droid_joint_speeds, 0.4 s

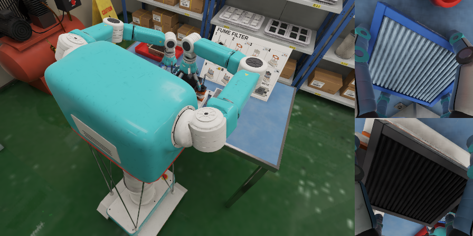R joints 88 22 -77 89 88 -85 3, 416 8 141, 0 0 -100, 15 99 0, 126, tips 0 -85 115, 84 0 116, 0 85 116, -84 0 116. L joints 68 38 -75 73 -101 76 55, 532 200 19, 0 0 -100, 99 11 0, 110, tips 0 62 125, 73 0 122, 0 -61 124, -73 0 122. Torso joints 456. Base. Camera -269 -366 836, 53 31 -79, 58 -81 6

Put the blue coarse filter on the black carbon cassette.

[0.00, 0.00, 0.00, 0.00, 0.00, 0.00, 0.00, 0.00, 0.000, 0.000, 0.000, 0.000, 0.000, 0.000, 0.000, 0.000, 0.000, 0.000, 0.000, 0.000, 0.04, 0.04, 0.02, 0.07, 0.03, 0.05, 0.03, 0.24, 0.000, 0.000, 0.000, 0.000, 0.000, 0.000, 0.000, 0.000, 0.000, 0.000, 0.000, 0.000, 0.000, 0.000, 0.000, 0.000]
